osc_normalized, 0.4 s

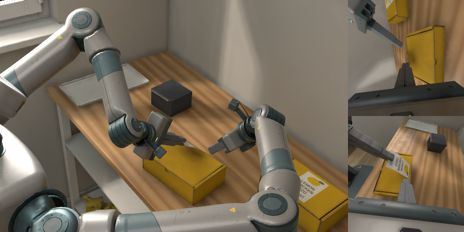R 652 -141 133, -2 64 -77, 100 3 0, 0. L 581 -67 159, 82 4 -58, -58 -2 -82, 0. Base. Camera -185 -825 1034, 56 58 -59, 73 -68 3

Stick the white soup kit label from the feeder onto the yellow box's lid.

[-0.006, 0.087, -0.020, 0.000, 0.000, 0.000, 0.99, -0.099, -0.001, -0.139, 0.000, 0.000, 0.000, 1.00, 0.000, 0.000, 0.000]
